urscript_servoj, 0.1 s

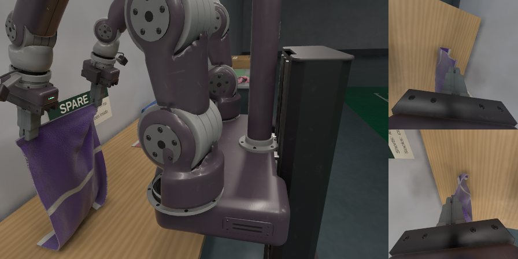R joints -11 7 2 124 -10 26 -71, 441 -132 1202, 38 0 -93, -93 1 -38, 4. L joints -13 1 13 117 -9 27 -69, 440 121 1204, 38 -1 -92, 92 1 38, 3. Torso joints 835. Base. Camera -49 523 1401, 24 -89 -38, -97 -24 -5
servoj([-0.1927, 0.1217, 0.0357, 2.1575, -0.1715, 0.4491, -1.2306]) # right
rq_move(243) # right
servoj([-0.2192, 0.0132, 0.2298, 2.0464, -0.1650, 0.4698, -1.2126]) # left
rq_move(247) # left
set_torso([0.835])
set_base([0.000, 0.000, 0.0000])

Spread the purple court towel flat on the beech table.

servoj([-0.1931, 0.1242, 0.0356, 2.1540, -0.1790, 0.4496, -1.2233]) # right
rq_move(250) # right
servoj([-0.2177, 0.0150, 0.2309, 2.0461, -0.1692, 0.4691, -1.2105]) # left
rq_move(249) # left
